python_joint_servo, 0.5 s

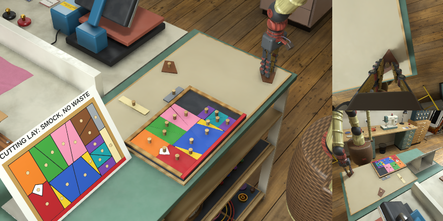R joints 24 10 38 96 1 37 -17, 498 -210 49, 0 1 -100, -14 -99 -1, 25. Torso joints 243. Base. Camera -300 1231 1354, 50 -52 -69, -73 -69 -1
arm.servo_j([0.427, 0.169, 0.656, 1.678, 0.009, 0.638, -0.297])
arm.gripper.move(0.025)
torso.move(0.243)
base.move(0.000, 0.000, 0.000)

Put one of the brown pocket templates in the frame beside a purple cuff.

arm.servo_j([0.427, 0.174, 0.660, 1.678, 0.010, 0.628, -0.298])
arm.gripper.move(0.000)
